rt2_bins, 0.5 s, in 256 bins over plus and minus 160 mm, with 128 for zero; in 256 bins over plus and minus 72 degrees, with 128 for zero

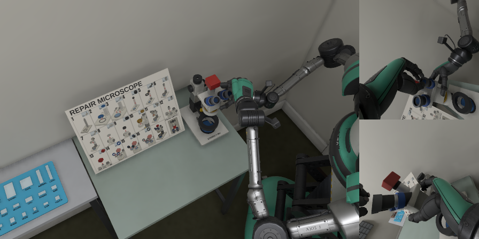R 532 -152 214, 71 71 0, 71 -71 1, 82, tips 15 -2 124, 24 95 126, 6 95 126, -10 41 65, -22 39 59. L 469 -110 323, 43 -40 -81, 5 91 -41, 10, tips 15 -34 124, 24 -59 126, 6 -59 126, -10 -40 66, -21 -39 60. Base. Camera 479 617 1229, 13 -52 -84, -96 -27 2

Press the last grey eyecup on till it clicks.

0 111 111 128 128 128 128 36 128 128 128 128 128 128 128 128 128 128 127 129 129 128 128 110 140 165 128 128 128 185 128 132 128 128 123 128 128 123 128 128 128 128 128 128 128 128 128 128
